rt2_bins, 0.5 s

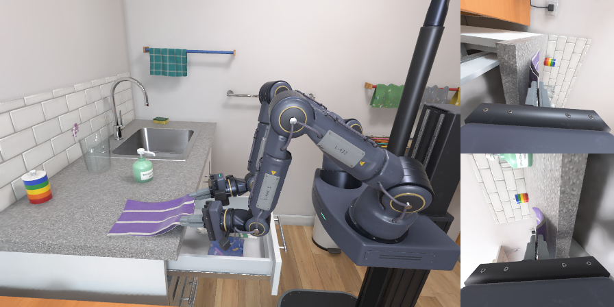R 622 8 956, 96 18 -19, -20 0 -98, 3. L 623 146 956, 97 -17 -20, 20 0 98, 3. Base. Camera 477 779 1451, 2 -92 -39, -100 -4 3

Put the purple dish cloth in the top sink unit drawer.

0 136 128 174 127 166 128 246 136 128 174 129 165 128 246 128 128 128
